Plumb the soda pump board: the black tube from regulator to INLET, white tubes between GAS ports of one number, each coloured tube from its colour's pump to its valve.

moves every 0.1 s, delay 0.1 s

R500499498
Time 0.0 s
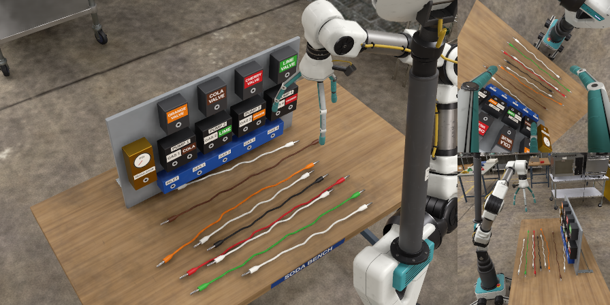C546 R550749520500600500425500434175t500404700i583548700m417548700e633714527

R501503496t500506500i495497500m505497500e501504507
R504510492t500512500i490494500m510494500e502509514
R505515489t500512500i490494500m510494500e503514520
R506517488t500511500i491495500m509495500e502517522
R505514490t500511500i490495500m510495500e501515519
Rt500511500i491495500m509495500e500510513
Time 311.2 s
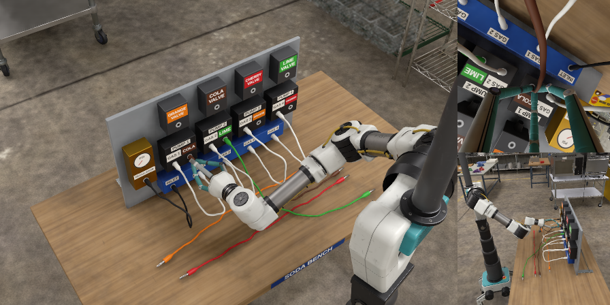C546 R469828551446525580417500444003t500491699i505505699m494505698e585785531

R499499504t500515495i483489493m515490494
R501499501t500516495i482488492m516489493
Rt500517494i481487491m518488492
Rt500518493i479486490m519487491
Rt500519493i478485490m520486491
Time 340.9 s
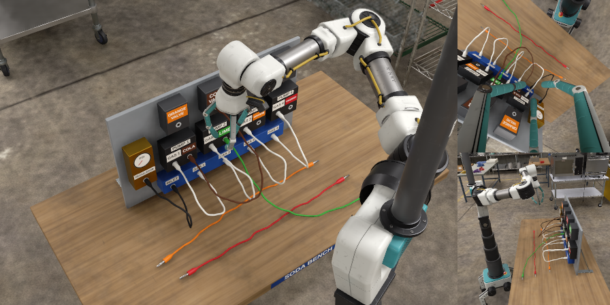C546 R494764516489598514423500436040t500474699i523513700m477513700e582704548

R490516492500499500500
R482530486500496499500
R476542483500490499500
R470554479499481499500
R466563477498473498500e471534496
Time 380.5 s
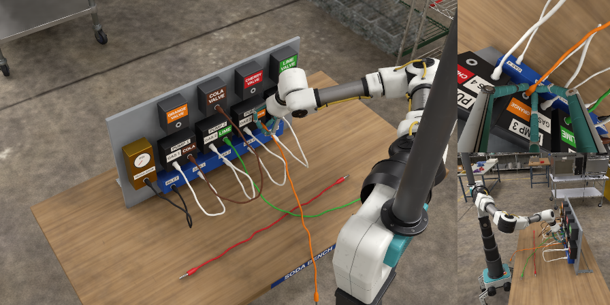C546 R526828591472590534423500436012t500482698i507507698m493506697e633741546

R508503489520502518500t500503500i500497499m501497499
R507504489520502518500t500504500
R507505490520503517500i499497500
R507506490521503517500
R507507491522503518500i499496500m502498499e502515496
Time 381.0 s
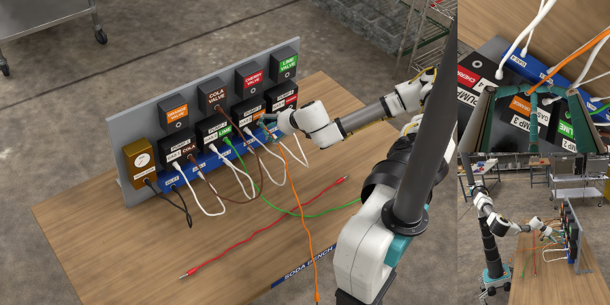C546 R527827589456569558420500440009t500486698i507507697m493505697e643743541

R507507492523503518500
R506507492523503518500i501496499
R506507492522503516500
R505505493519502514500i501495499
R503503494m501501500
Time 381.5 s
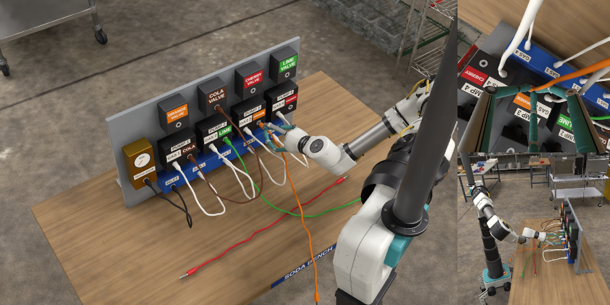C546 R529828588448537577417500444007t500486698i506506697m494503696e641751540

hold
R501499497503500502500m500501500
Rt500499501i506499500m494503502
Rt500498501i509500500m492504502
Rt500497501i510501501m493504502
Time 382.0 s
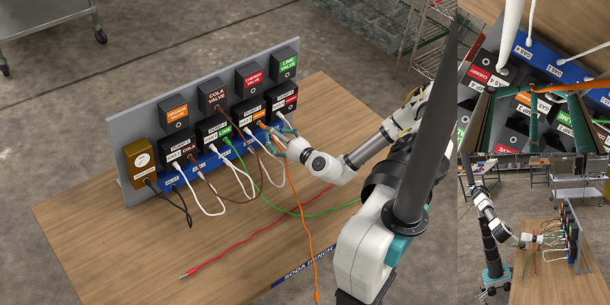C546 R529828587446524580417500444009t500486698i508505698m493505697e639756539

Ri507503502m496502502
Ri504503502m497501501
Rt500502501i499502501m501499501
R500498499t500504500i495500500m504497500
R499498500t500505500i494499500
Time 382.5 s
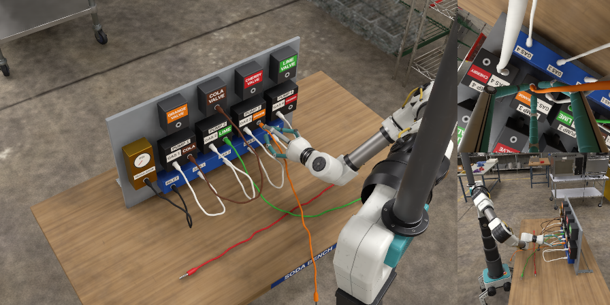C546 R530828587446524581417500444023t500483699i518508700m485509700e639756539

Rt500505500i495498500m505497500
Rt500504500i495498500m504498500
R499499500t500505500i495498500m505497500
R499499500t500505500i495498500m505497500
Rt500505500i495497500m501500500
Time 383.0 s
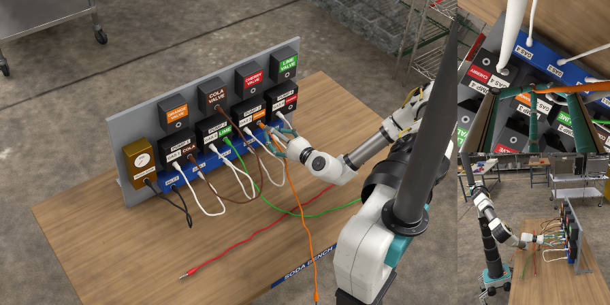C546 R529828587446524580417500444006t500491699i509505700m493504700e639756539

Rt500504499i494497498m506497498
Rt500509496i488493495m512493495
Rt500510496i487492494m514492494
Rt500511496i486491494m515491494
R499498500t500512495i484490493m516491493
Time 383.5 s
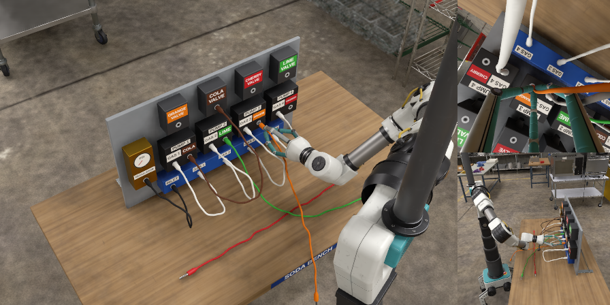C546 R529828587446524580417500444004t500493700i508505700m494504700e639756539

Rt500513495i483490493m517490493
R498499501t500515495i482489492m519489492
R497499502t500514495m517490492
R495499505t500508497i489494496m510494496
R492499509
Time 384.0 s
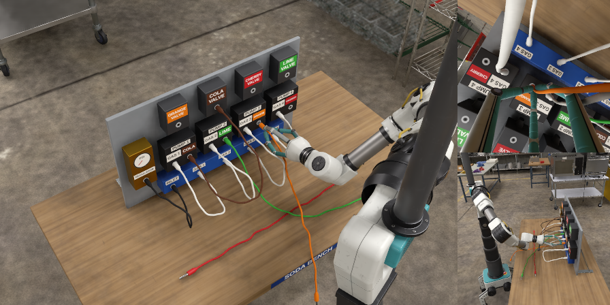C546 R529828587446524581417500444003t500493699i509505700m494503700e639757539

R490499512
R488499516
R486499519
R485500521
hold
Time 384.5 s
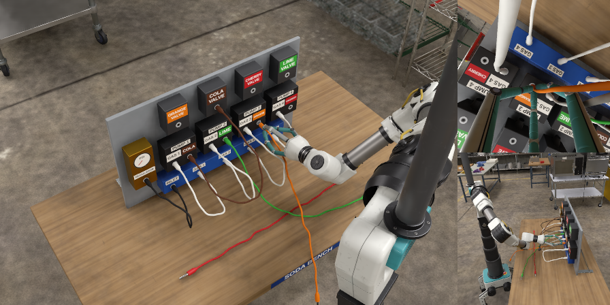C546 R528828589446524580417500444005t500492699i510506700m495503699e638757539

R490502515t500511497i485491494m511493496
R492502511t500512497i483490494m512492496
R496502505t500513496i482489493m513491495
R501502499t500515495i480488492m515491494
R501502497t500515495i479487491m516490493
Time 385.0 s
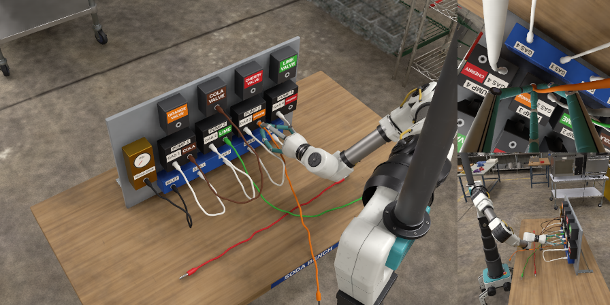C546 R527828591446524580417500444005t500492699i511507700m496503698e637757540

R501502497t500516494i478486490m518489492
Rt500517494i477485490m520488491
Rt500518493i476484489m521487490
Rt500519493i475483488m523486489
Rt500520492i474482487m524485488
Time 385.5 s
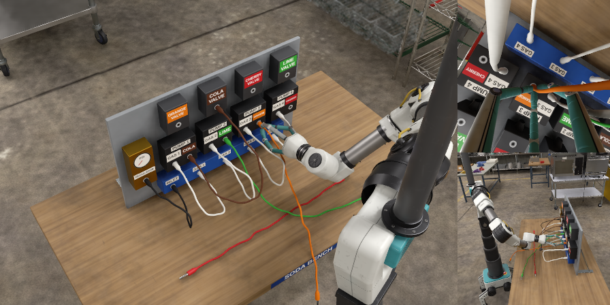C546 R527828591446524581417500444005t500492699i510508701m495504699e638757540

Rt500521492i473481486m525485487
Rt500522491i472481485m526484486
R499502500t500523491i471480485m528484486
R497502503t500524490i470479484m529483485
R495502506t500525490i470478484m530483484
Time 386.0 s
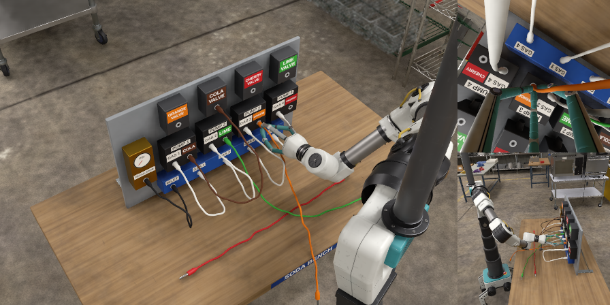C546 R527828591446523581417500444003t500493699i509508700m496503699e638757540

R493502509t500526489i468477482m530482483
R492503511t500527488i467476481m531482482
R491503513t500528487i464477480m531481482
R491503513t500529487i463476479m532481481
R491503513i462476479m533480481
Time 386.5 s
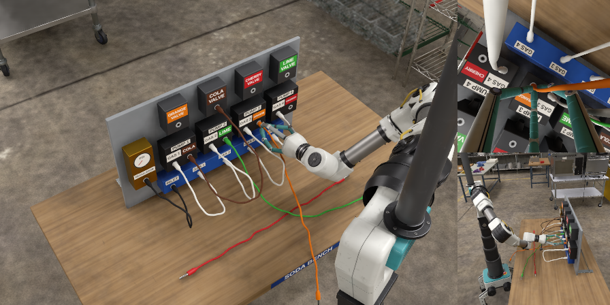C546 R526827591446524580417500444003t500493699i509508700m497503698e637758540

Rt500527488i475477483m531483483
Rt500529487i477477483m533485482
Rt500501500i506493502m501504501
Rt500511496i493485495m514496495
Rt500522490i481478487m527489487
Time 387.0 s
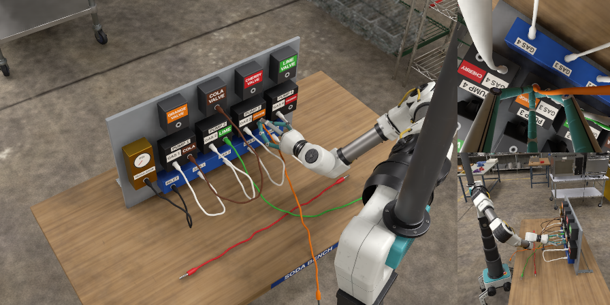C546 R525827595446523581417500444002t500492699i494508697m496498697e636758540

Rt500528486i475475481m533486482
Rt500528487i476476482
hold
Ri482477485
R500502494
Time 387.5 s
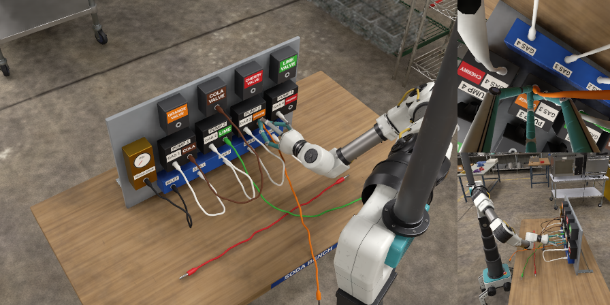C546 R525828595446524581417500445008t500492698i486506694m494494696e636758540

R503502490
R505502487
R507501485
R506501486
R503499489
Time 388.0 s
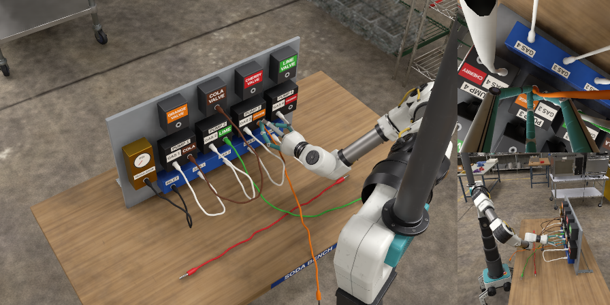C546 R526828594446524581417500445009t500492698i486505694m494494696e637758540

R501499492
hold
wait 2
R498499497t500526488i483483486m531488484
Rt500515493i495491494m519495492
Rt500495499i518504502m497508500
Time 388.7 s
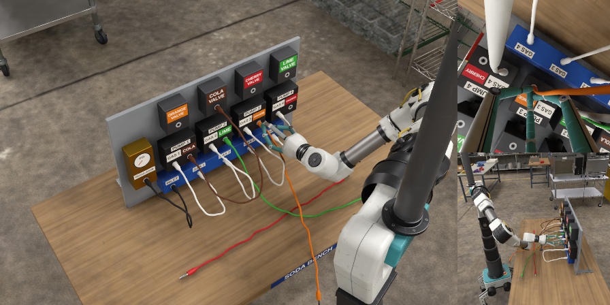C546 R527828591446524581417500444009t500492698i485506694m494494696e638758539

R500499496t500483501i532512505m483516503
R504497489t500485501i531512505m481517504
R511495482i524503504m487514503
R520488471499501499500i510497501m496506501
R525483464497503497500m500502500
